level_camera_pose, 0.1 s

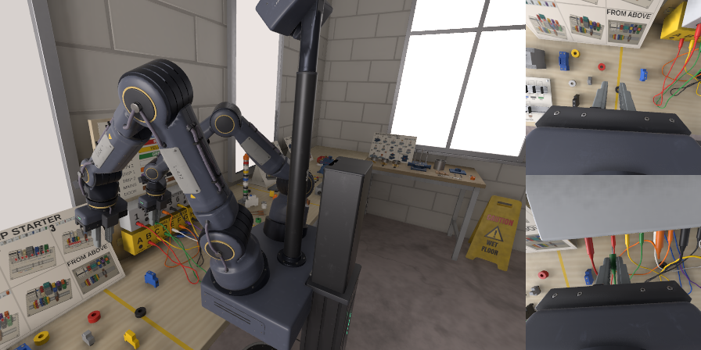R -400 500 885, -17 98 11, 51 0 86, 11. L -430 417 622, -22 97 13, 51 0 86, 20. Base. Camera 679, 1 32 95, 100 -4 0
R400625471483598511551500586011 L392604406478597513551500586020 B500500500

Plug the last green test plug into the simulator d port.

R400625472483598511551500586000
